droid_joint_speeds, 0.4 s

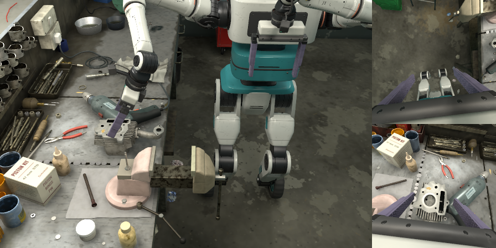R joints -33 124 12 100 -92 73 -63, 427 -560 119, 0 -47 -88, -100 -1 0, 128. L joints 113 5 -79 87 112 -103 87, 370 -41 286, 0 0 -100, 0 -100 0, 128. Torso joints 320. Camera 1344 -291 882, -76 -2 -64, -3 100 0

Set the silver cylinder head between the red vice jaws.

[-0.21, -0.02, -0.02, -0.05, -0.10, -0.18, 0.07, 0.00, 0.00, 0.00, 0.00, 0.00, 0.00, 0.00, 0.00, 0.00, 0.000]
